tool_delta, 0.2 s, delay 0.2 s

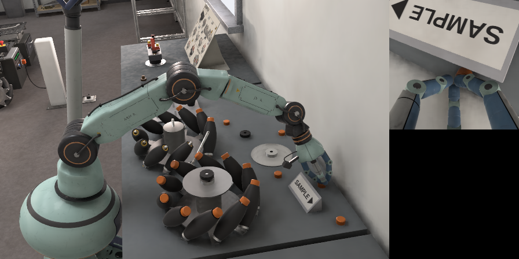R 356 864 1100, 42 87 -25, 14 21 97, 4, tips 0 -11 146, 8 4 146, -9 5 146. Base. Camera 895, -4 51 86, 100 7 0

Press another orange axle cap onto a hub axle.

R511525492499500501508t500501500i509507504m500500500 B500500500
